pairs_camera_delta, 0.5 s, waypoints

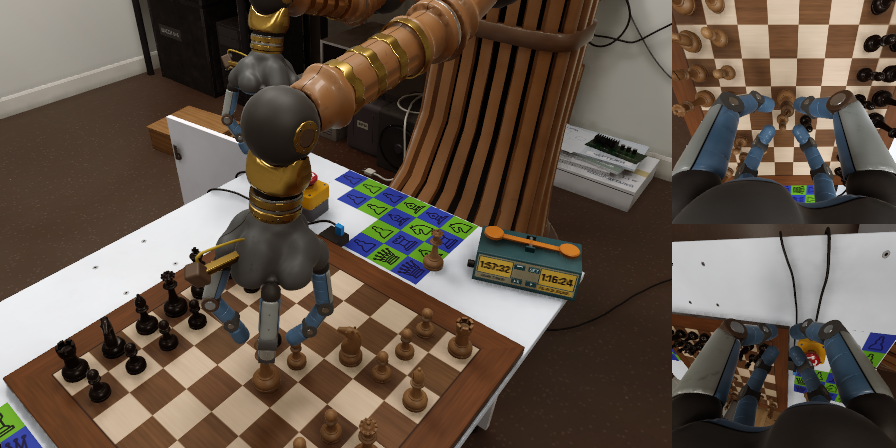R -148 -153 1057, -12 91 39, 99 7 13, 31, tips 0 -26 179, 25 0 179, 0 25 179, -25 0 179. L -88 140 698, -11 86 50, -99 -6 -12, 46, tips 0 33 179, 32 0 179, 0 -33 179, -33 0 179. Camera 653, 0 -80 -60

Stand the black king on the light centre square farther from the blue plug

R: position x=+0 y=+0 z=+0 grip=-1 index index_x=+0 index_y=+0 index_z=+0 middle middle_x=+0 middle_y=+0 middle_z=+0 ring ring_x=+0 ring_y=+0 ring_z=+0 | L: position x=-41 y=-71 z=+20 rotation rx=+0.5 ry=-0.4 rz=+0.5 grip=-1 thumb thumb_x=+0 thumb_y=+0 thumb_z=+0 index index_x=+0 index_y=+0 index_z=+0 middle middle_x=+0 middle_y=+0 middle_z=+0 ring ring_x=+0 ring_y=+0 ring_z=+0
